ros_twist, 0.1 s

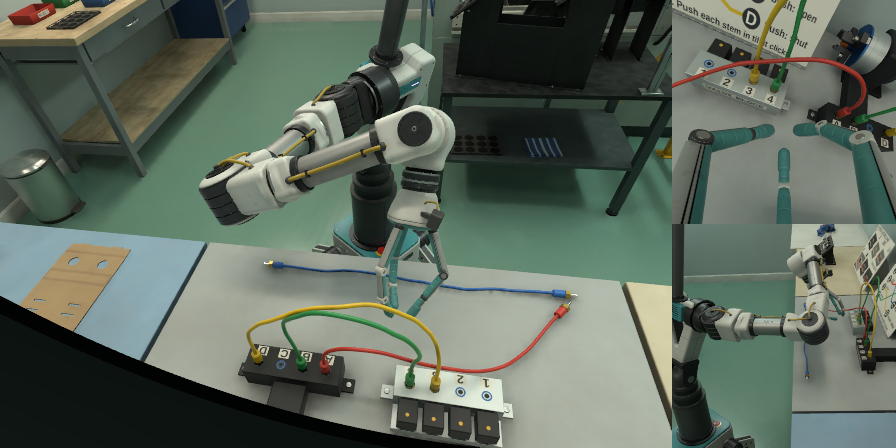R 550 -471 111, 30 -51 -81, -87 -49 -1, 27, tips 0 -20 200, 17 10 199, -17 10 199. Base. Camera 814 -772 712, -58 42 -70, 65 76 -8

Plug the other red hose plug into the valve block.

twist: {linear: {x: 0.144, y: 0.224, z: -0.018}, angular: {x: 1.07, y: 0.41, z: -0.60}}
gripper: {position: 0.027}
thumb: {thumb_x: 0.000, thumb_y: 0.000, thumb_z: 0.000}
index: {index_x: 0.000, index_y: 0.000, index_z: 0.000}
middle: {middle_x: 0.000, middle_y: 0.000, middle_z: 0.000}
cmd_vel: {linear: {x: 0.000, y: 0.000}, angular: {z: 0.00}}
